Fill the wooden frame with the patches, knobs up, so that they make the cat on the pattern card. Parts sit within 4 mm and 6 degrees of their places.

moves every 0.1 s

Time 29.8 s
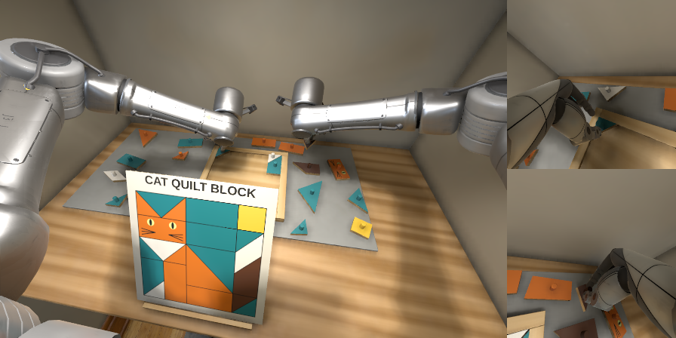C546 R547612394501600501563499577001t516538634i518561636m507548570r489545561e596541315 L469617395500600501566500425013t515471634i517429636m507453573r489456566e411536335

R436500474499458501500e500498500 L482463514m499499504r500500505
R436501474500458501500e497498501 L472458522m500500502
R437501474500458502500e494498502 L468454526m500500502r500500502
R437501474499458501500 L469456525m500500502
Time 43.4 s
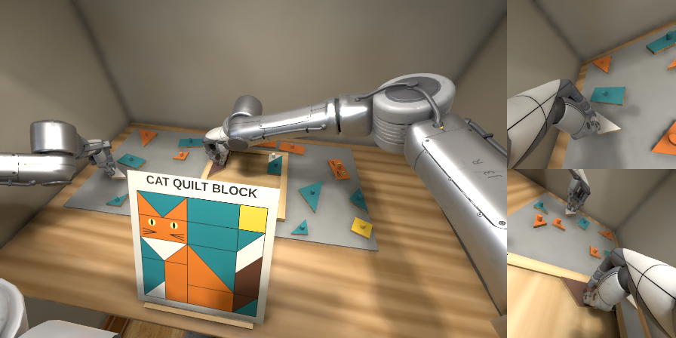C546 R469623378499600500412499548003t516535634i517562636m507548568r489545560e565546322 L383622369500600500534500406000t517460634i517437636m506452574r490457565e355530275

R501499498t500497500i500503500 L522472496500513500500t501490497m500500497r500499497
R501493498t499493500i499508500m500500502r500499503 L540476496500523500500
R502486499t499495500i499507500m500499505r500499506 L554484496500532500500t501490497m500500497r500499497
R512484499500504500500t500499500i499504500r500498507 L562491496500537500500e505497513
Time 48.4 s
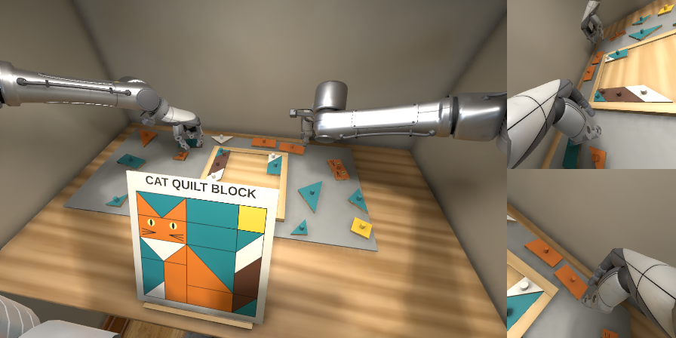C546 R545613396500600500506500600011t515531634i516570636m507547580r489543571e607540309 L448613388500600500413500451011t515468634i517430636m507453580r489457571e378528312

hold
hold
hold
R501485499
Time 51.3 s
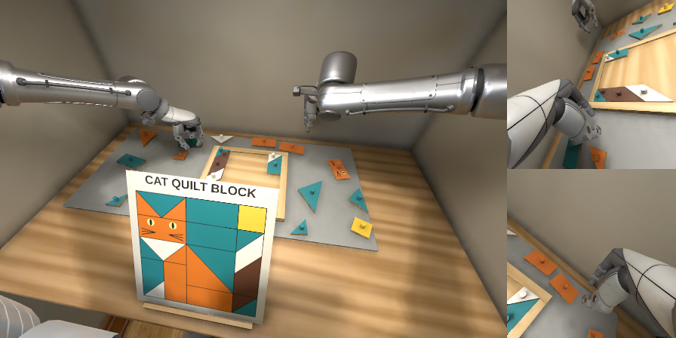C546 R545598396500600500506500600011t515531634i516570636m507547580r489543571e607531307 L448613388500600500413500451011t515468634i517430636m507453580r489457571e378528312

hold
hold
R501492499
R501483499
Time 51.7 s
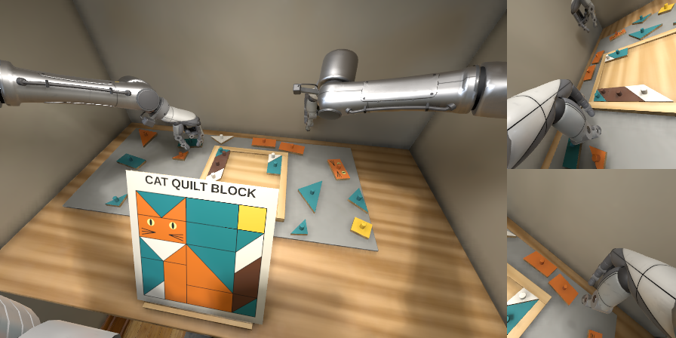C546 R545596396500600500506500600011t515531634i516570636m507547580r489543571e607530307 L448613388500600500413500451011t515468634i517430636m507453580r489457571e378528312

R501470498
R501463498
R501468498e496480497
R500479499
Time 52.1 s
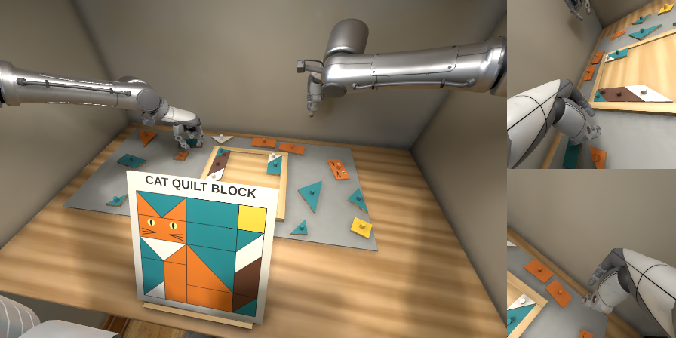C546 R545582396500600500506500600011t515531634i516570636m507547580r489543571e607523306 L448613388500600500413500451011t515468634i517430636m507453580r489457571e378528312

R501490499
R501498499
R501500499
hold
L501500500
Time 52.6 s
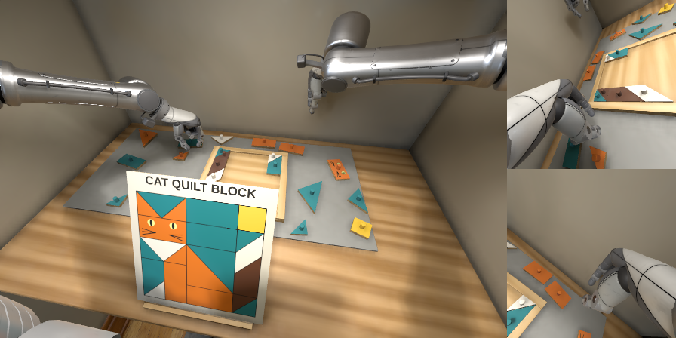C546 R545581396500600500506500600011t515531634i516570636m507547580r489543571e606521305 L448613388500600500413500451011t515468634i517430636m507453580r489457571e378528312

L502500508
L504500520
L507500537e525512525
L509500547e533516530
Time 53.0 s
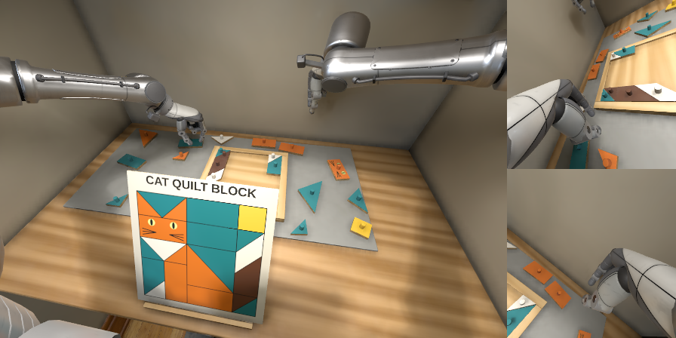C546 R545581396500600500506500600011t515531634i516570636m507547580r489543571e607521305 L449613398500600500413500451011t515468634i517430636m507453580r489457571e384531318

L508500539e529516525
L505500525e521512517
L502499511
L501499502
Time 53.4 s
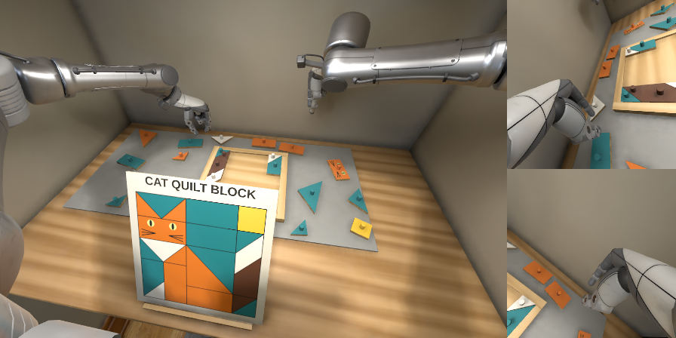C546 R545581396500600500506500600011t515531634i516570636m507547580r489543571e606521305 L451614410500600499413500451011t515468634i517430636m507453580r489457571e392536325

hold
hold
L501501499 B500501500
B500509500
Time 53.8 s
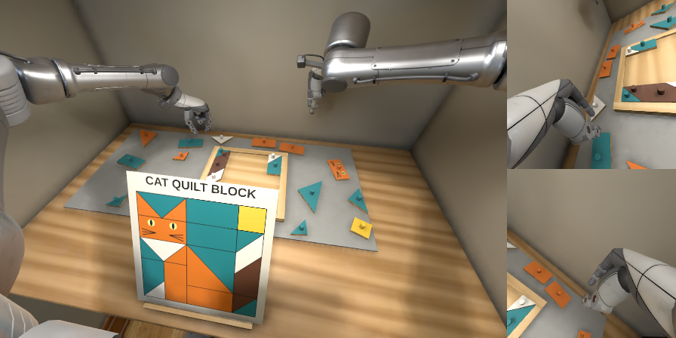C546 R545581396500600500506500600011t515531634i516570636m507547580r489543571e606521305 L451614410500600500413500451011t515468634i517430636m507453580r489457571e392536325

B499524500
B498538500
B498546500
B498546501
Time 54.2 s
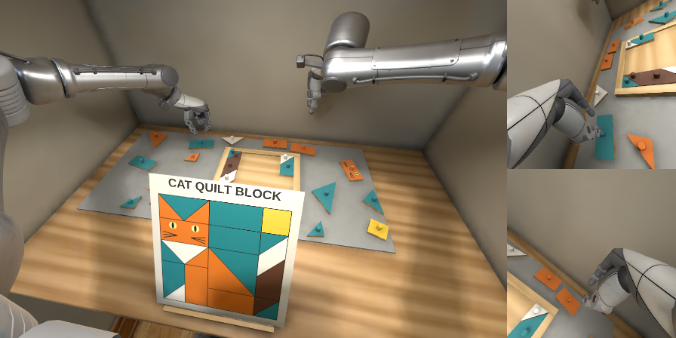C546 R545581396499600500506500600011t515531634i516570636m507547580r489543571e606521305 L451614410500600500413500451011t515468634i517430636m507453580r489457571e391536325

B499537501
B499522500
hold
hold
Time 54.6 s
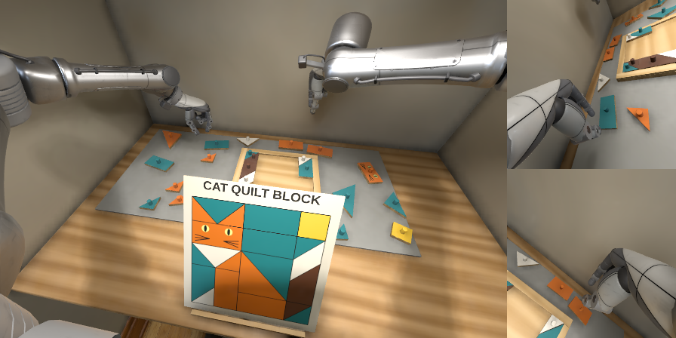C546 R546581396500600500506500600011t515531634i516570636m507547580r489543571e609521304 L453614410500600500413500451011t515468634i517430636m507453580r489457571e394536325

hold
hold
hold
hold
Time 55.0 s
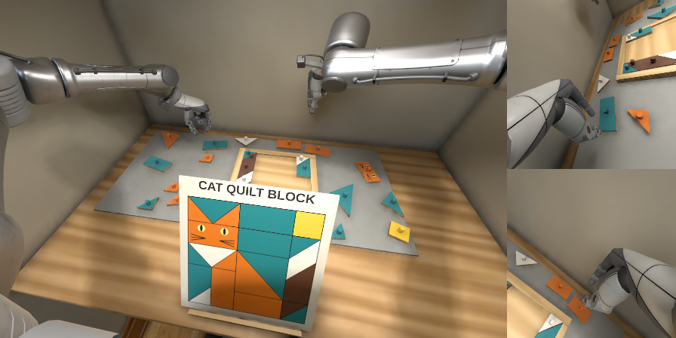C546 R545581396500600500506500600011t515531634i516570636m507547580r489543571e607521305 L451614410500600500413500451011t515468634i517430636m507453580r489457571e392536325

hold
hold
R509502498500494500500 L511500494
R516505497500486500500 L522501489
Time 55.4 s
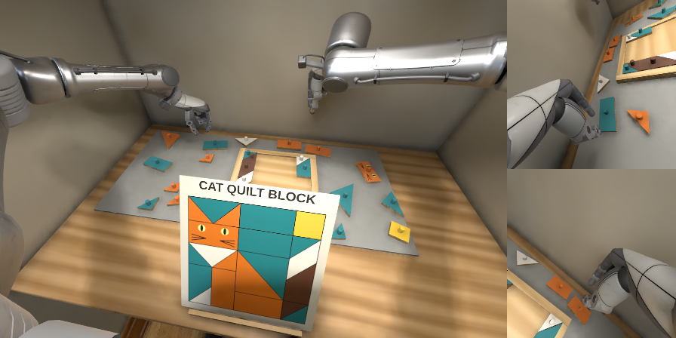C546 R546581396500600500502500600011t515531634i516570636m507547580r489543571e608522304 L453614409500600500413500451011t515468634i517430636m507453580r489457571e392536325

R526508496501477501500 L540500482500501500500
R534510495500472501500 L554500476e520486510
R536510495500471501500 L561501473500502500500e526482511
R532509495500473500500 L561501472501502500500e529484512
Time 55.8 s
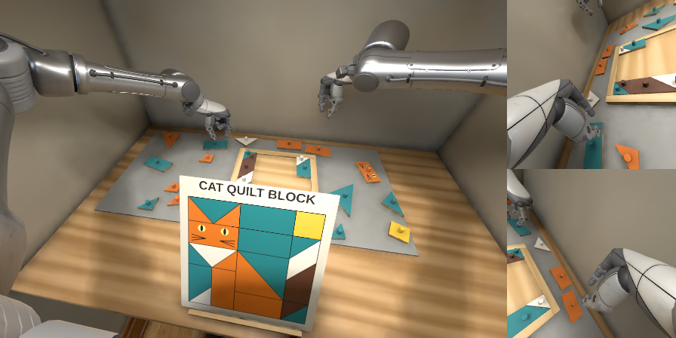C546 R559585394500600499465500594011t515531634i516570636m507547580r489543571e619526298 L473614401500600499412500453011t515468634i517430636m507453580r489457571e399530328

R528508496501475500500 L561502472501502500500e534483512
R524507497501477501500 L561501472500502500500e539485513
R519505497500483501500 L561501472e540488512
R513504497500489500500 L561502471500501499500e540493511
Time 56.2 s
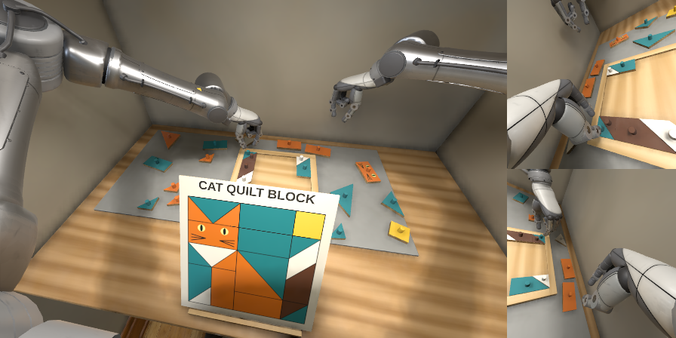C546 R569588393499600500436499577011t515531634i516570636m507547580r489543571e623530295 L500614389499600500411499455011t515468634i517430636m507453580r489457571e414522333

R506502498500495499500 L561502471500502499500
L560502471500502499500
L559502471
L560502472500502499500e540511508
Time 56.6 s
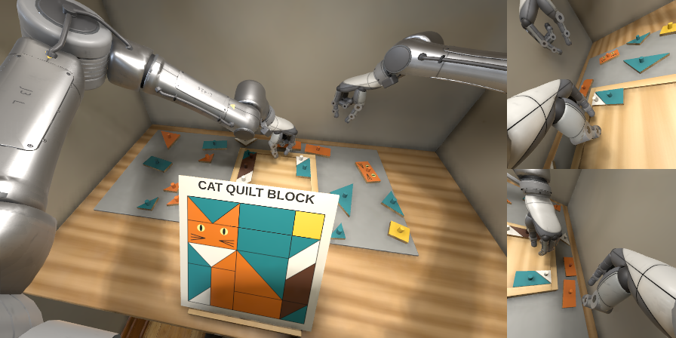C546 R571588393500600500433500574011t515531634i516570636m507547580r489543571e624531294 L526615377499600500410499457011t515468634i517430636m507453580r489457571e430525337

L560501472e546509506
L560501472501502499500e548510504
L560501472e549510501
L559501473500501499500
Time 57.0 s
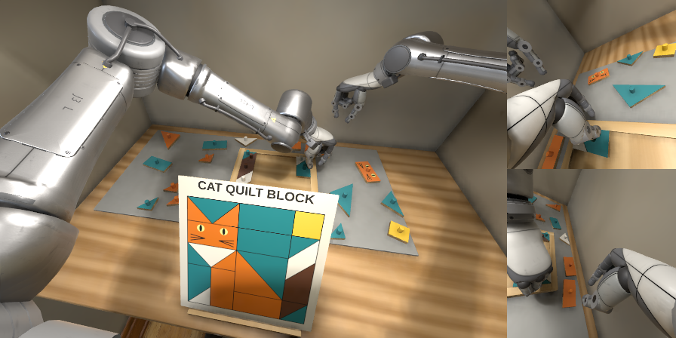C546 R571588393500600500433500574011t515531634i516570636m507547580r489543571e623531295 L553615365499600500408499460011t515468634i517430636m507453580r489457571e450529339

L559502473500502500500
L560501472
L559501472501502499500e555507486
L559501473
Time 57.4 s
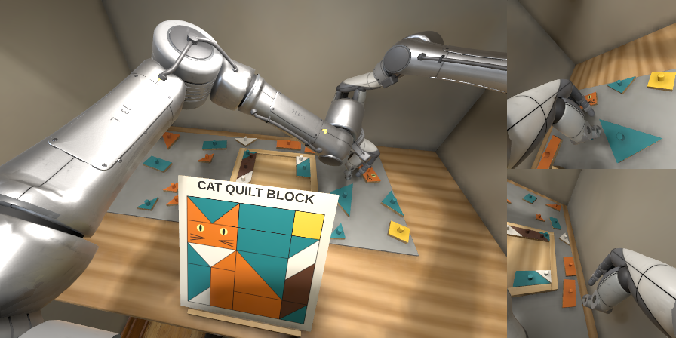C546 R571588393500600500433500574011t515531634i516570636m507547580r489543571e623531295 L579616353499600499407498462011t515468634i517430636m507453580r489457571e474532334

L558501474501501499500
L554502475501501499500
L541508481501502499500e540513478
L525513488
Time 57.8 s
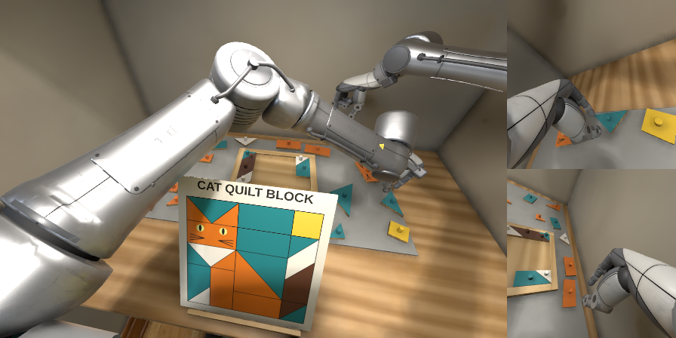C546 R570588393500600500433500574011t515531634i516570636m507547580r489543571e623531295 L602618343499600499407498464011t515468634i517430636m507453580r489457571e495538325

L511510495
L502504499
hold
hold
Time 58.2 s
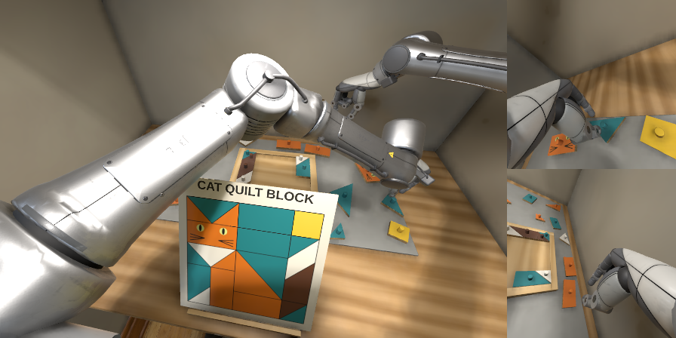C546 R570588393500600500433500574011t515531634i516570636m507547580r489543571e623531295 L606620342499600500406499465011t515468634i517430636m507453580r489457571e499540323

hold
hold
R498500499 L497500499
R497500499 L496500499
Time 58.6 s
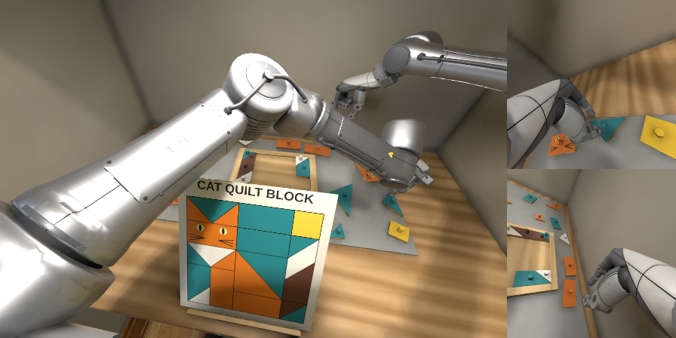C546 R570588393500600500433500574011t515531634i516570636m507547580r489543571e623531295 L605620342499600500406499465011t515468634i517430636m507453580r489457571e498540323

L496500499
hold
hold
L499501498
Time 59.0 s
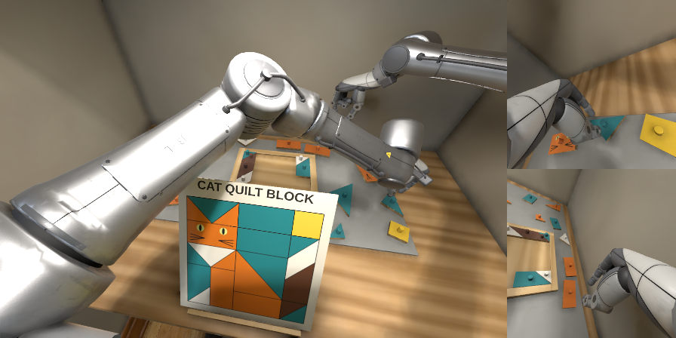C546 R570588393500600500433500574011t515531634i516570636m507547580r489543571e623531295 L605620342499600500406499465011t515468634i517430636m507453580r489457571e498540324

L499507495
L499513492t500498500i500503500e501516501
L499514494t501495500i500506500e498520502
L499512497i501506500e499517501
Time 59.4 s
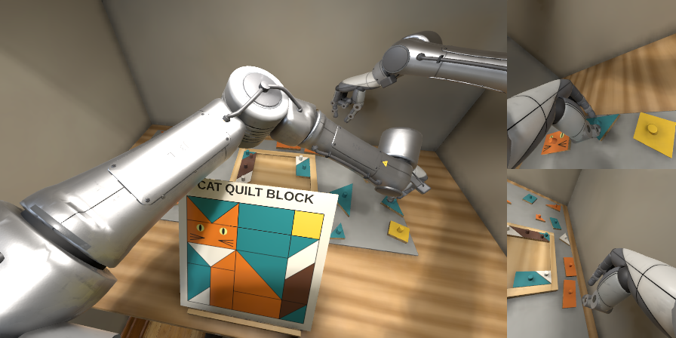C546 R570588393500600500433500574011t515531634i516570636m507547580r489543571e623531295 L605625340499600500407499465006t516465634i517434636m507453580r489457571e497545324

L499509498t501495500i501507500e500513501
L499504499t501496500i501506500e500510500
L498502499t500498500i500507500e499506500
Lt500496499i500505498
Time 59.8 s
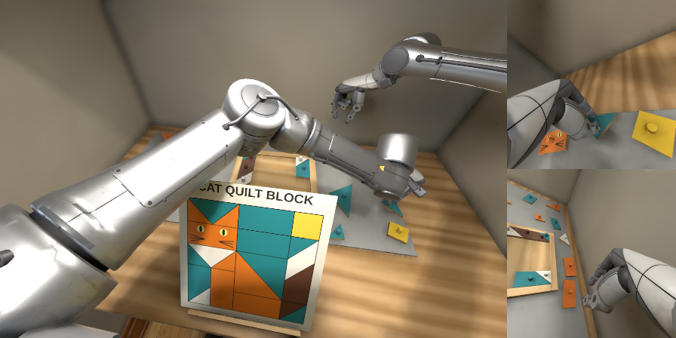C546 R570589393500600500433500574011t515531634i516570636m507547580r489543571e623532295 L605627340499600500406499465002t516463635i517438637m507453580r489457571e497550325

Lt501492497i502509496m500500497r500500497
Lt501491497i502509496
Lt501489497i502511496m500500497r500500497
L499499499t501490498m500500497r500500497
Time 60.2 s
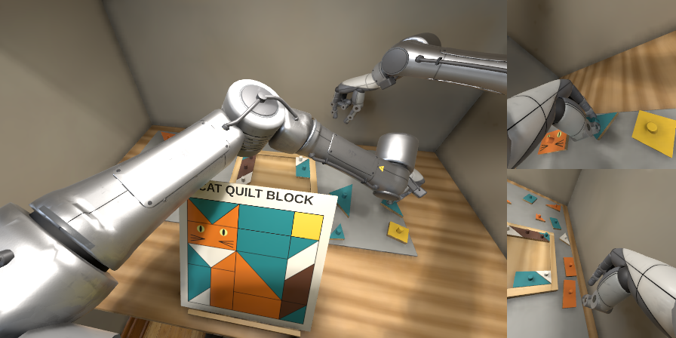C546 R570589393500600500433500574011t515531634i516570636m507547580r489543571e623532295 L605627340499600500406499465000t516462634i518439636m507452577r489457568e497550325

L499494499t501490498m500500497r500500497
L497486498500501500500t501491497m500500497r500500497
L490477497500506500500t501490497m500500497r500499497
L481472496500512500500
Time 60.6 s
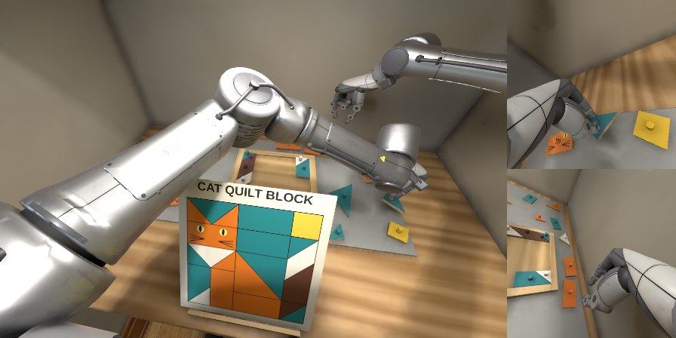C546 R570589393500600500433500574011t515531634i516570636m507547580r489543571e623532295 L602620340499600500404499471000t516462634i518439636m507452573r489456563e494546326

L468476497500519500500t501491497m500500497r500499497
L459483496500525500500
L457491496499527500500t501491497m500500497r500499498
L458497496499527500500
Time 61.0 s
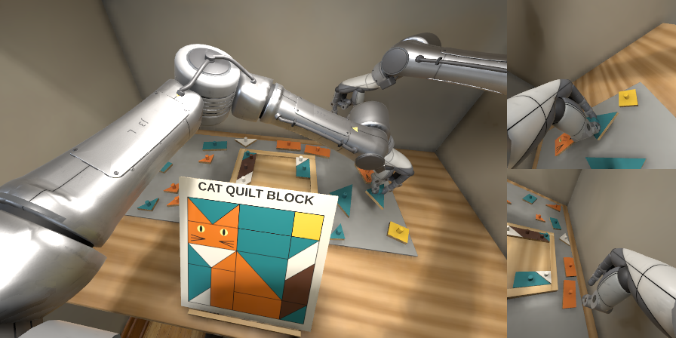C546 R570589393500600500433500574011t515531634i516570636m507547580r489543571e623532295 L587614339500600501400500506001t516462634i518439636m507452569r489455561e479539334

L457500495499527501500t501491498m500499498r500498499
L453501495499529501500
L449500495499532501500
L444500494499535501500e468520507
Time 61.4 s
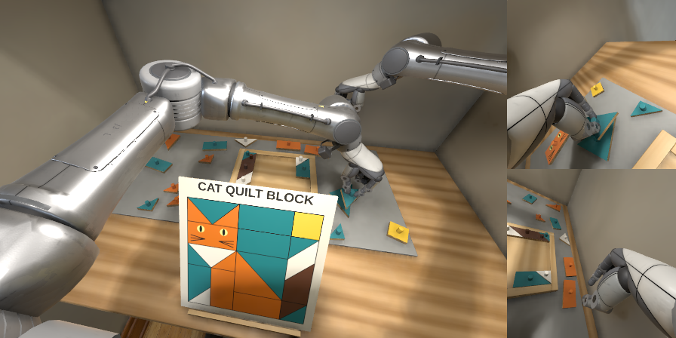C546 R570589393500600500433500574011t515531634i516570636m507547580r489543571e623531295 L566613337501600501413500549001t516462635i518439636m507451568r489453560e462546339

L441501494499537502500e471517505
L439501494498539502500e475516503
L440500493498538502500e477510502
L443501493499536502500e481507501
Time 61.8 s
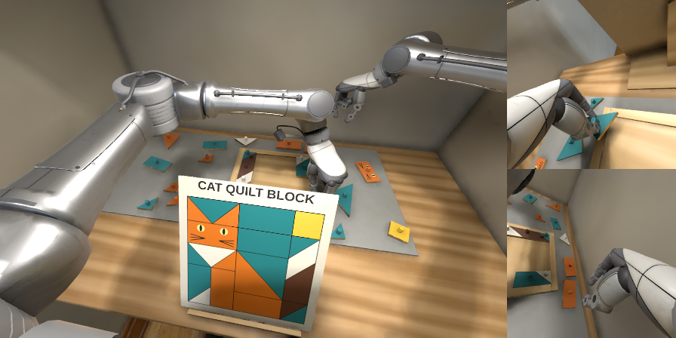C546 R570588393500600500433500574011t515531634i516570636m507547580r489543571e623531295 L541613334501600501452499588001t516462635i518439636m507451568r489453560e448551341

L457504496499528502500e488507500
L471507497499518502500e494504500
L486506498499509502500
L495503499t501490497i501510497
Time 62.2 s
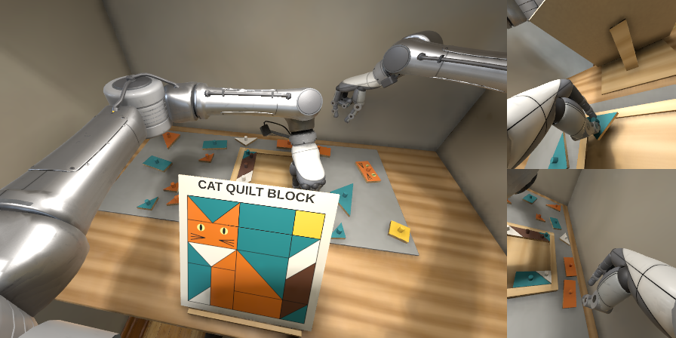C546 R570588393500600500433500574011t515531634i516570636m507547580r489543571e623531295 L531614334500600500473500596001t516462635i518439636m507451568r489453560e444552341

hold
hold
L498507499500501500500
L498514499499502500500
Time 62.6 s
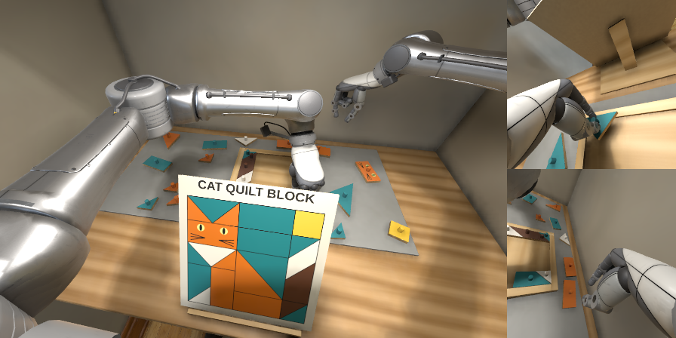C546 R570588393500600500433500574011t515531634i516570636m507547580r489543571e623531295 L530616334499600500474500597001t516462634i517438636m507451568r489453560e444553341

L498515499499502500500
R498500499 L499513499
L499511499
R497500498 L499508499
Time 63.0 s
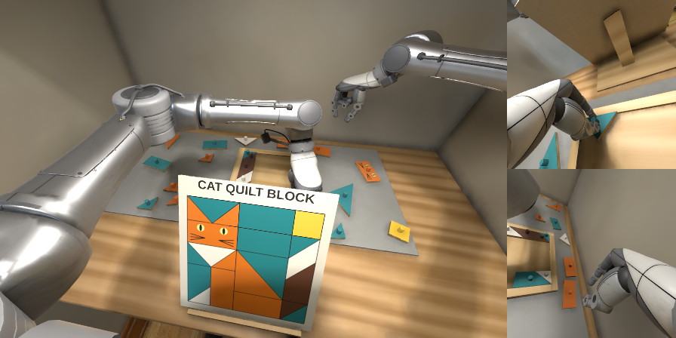C546 R570588393500600500433500574011t515531634i516570636m507547580r489543571e623531295 L530621334499600499476501597001t516462634i517438636m507451568r489453560e445557341

R497501498 L499504498t501491497
R497501498 L500502496t501491497
R496501498 L500502496t500491497
R495501498 Lt500493498i501508497
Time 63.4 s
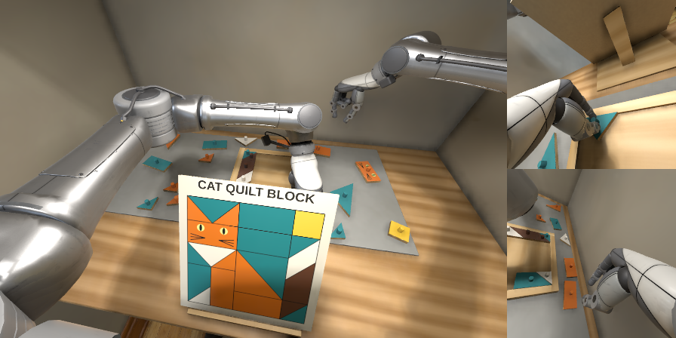C546 R569588393500600500433500574011t515531634i516570636m507547580r489543571e623531295 L530622333499600499476501597001t516462634i517439636m507451568r489453560e445558341

R494501498499500501500 L499502498t500497499i500502499
R494501498 Lt500499500i500499500
R493501497 L499502499t500500499i500499500
R492501496 Lt500500499i500499500
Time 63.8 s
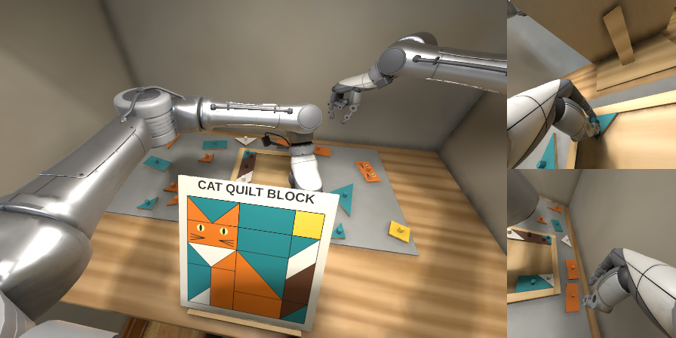C546 R566589392499600499433500574011t515531634i516570636m507547580r489543571e623531295 L531623333499600499476501597003t516464634i517438636m507451568r489453560e445558341

R490502496 Lt500501500i500498500
R489502497500500501500 L499500499t499502500i499496500
R488503497499500501500 L499494499t499506500i499491500m500501503r500501503
R487503496e494498505 L498486501500499500500i499493500m500501504r500503506
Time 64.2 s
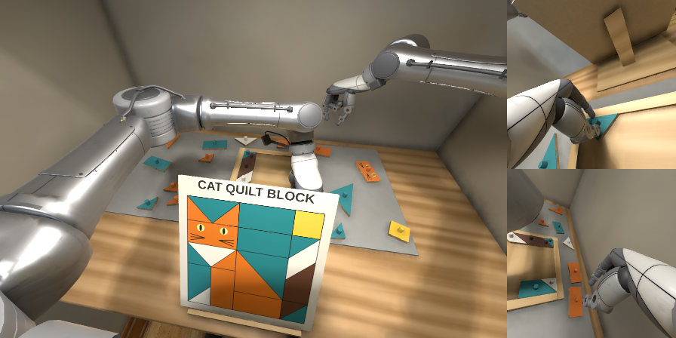C546 R562590391498600498433500574011t515531634i516570636m507547580r489543571e622531296 L531621333499600499476501597010t515468634i516431636m507452570r489454562e445558341

R485503495499500501500e494498505 L493480509501493500500t500503500i500497500m500501508r500503507
R484503494 L485477520501485500500t500499500m500500505r500502507
R482504494 L475478533501476499500m499499504e463482499
R479504494499500501500e493501506 L467481544500469499500m499500502r500500503e455483496
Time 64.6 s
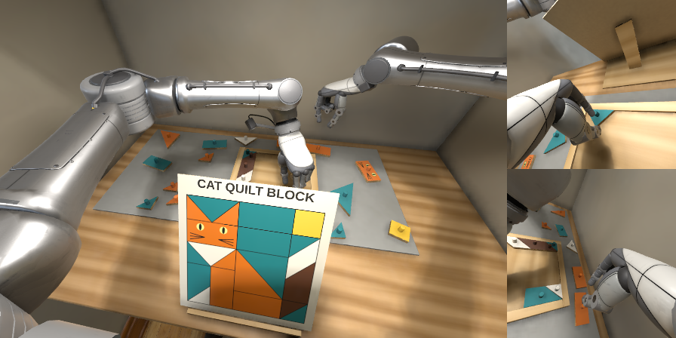C546 R555590389497600497433500574011t515531634i516570636m507547580r489543571e620530297 L523610344500600500450499587011t515469634i517430636m507452576r489457570e435549341

R478504494e492499508 L462482549500466500500m500500502e454485493
R477503494499500502500e491499508 L461481550500464500500m500500502r500500501e455484492
R476507492498500502500e491503508 L462483549500464500500m500500502e461486488
R473506492499500502500e489502509 L462482550501464500500m500500502e465485489
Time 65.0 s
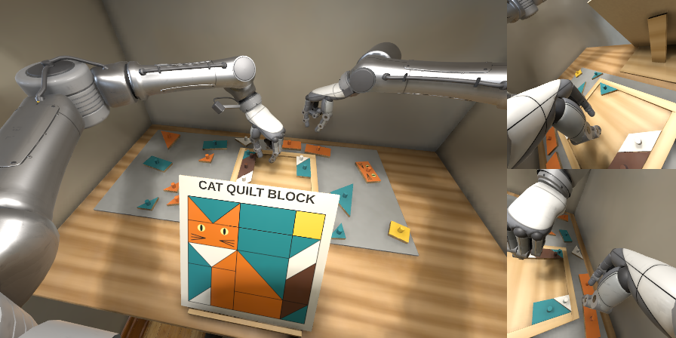C546 R545593386494600495433500574011t515531634i516570636m507547580r489543571e618531300 L507603366499600499412500548011t515468634i517430636m507452579r489457571e415544337

R471506491499500502500 L462482550501464500500e471484489
R469506490498500502500 L462482549501465500500m500500501e476483489
R467507490498500502500 L462481549501465500500
R465508490498500502500 L463481549501464500500
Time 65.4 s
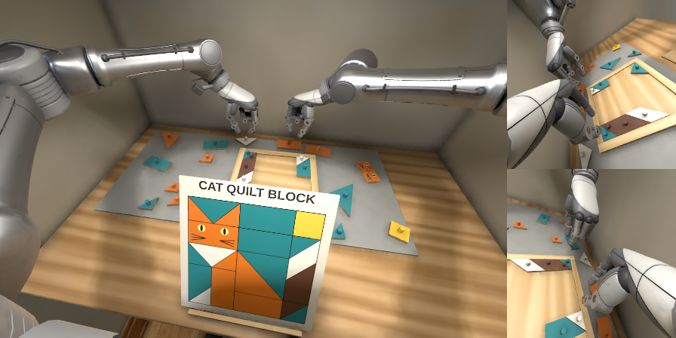C546 R531596383492599492433500574011t515531634i516570636m507547580r489543571e613531303 L490595389500600499400500496011t515468634i517430636m507453580r489457571e403537331

R462509489498500503500 L464483548501465500500
R460509488498500503500 L466483545502467501500
R458509487498501503500e478504513 L474487533502475501500e499487498
R455510486498501503500e475504514 L484491521501484500500e503490500
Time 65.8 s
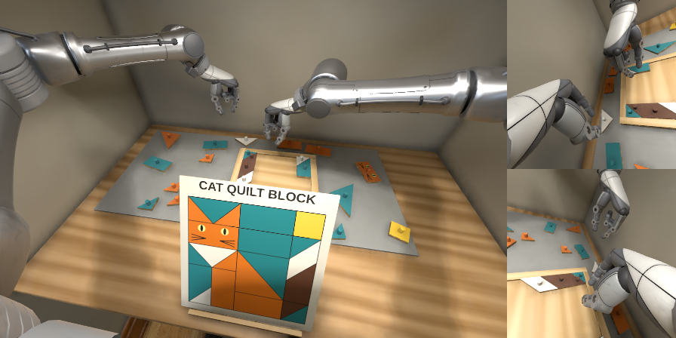C546 R513600378488599489434500575011t515531634i516570636m507547580r489543571e605533309 L478589406500600499411500455011t515468634i517430636m507453580r489457571e399531328

R452511485498500503500e473508515 L493496509501492500500
R449511485498500504500e471510515 L499500502
R446512484497500504500 L501501499
R443512484497500504500
